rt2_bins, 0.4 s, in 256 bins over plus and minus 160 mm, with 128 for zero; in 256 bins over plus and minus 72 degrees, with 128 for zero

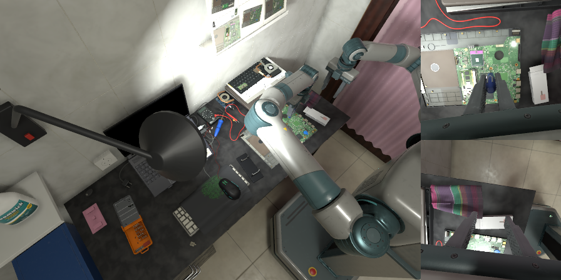R 496 -347 148, 0 0 -100, -100 1 0, 60. L 550 -134 114, 0 0 -100, 5 -100 0, 19. Base. Camera 252 577 1131, 39 -27 -88, -65 -76 -5

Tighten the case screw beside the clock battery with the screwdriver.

0 128 128 128 128 128 128 135 127 126 128 128 128 42 255 128 128 128
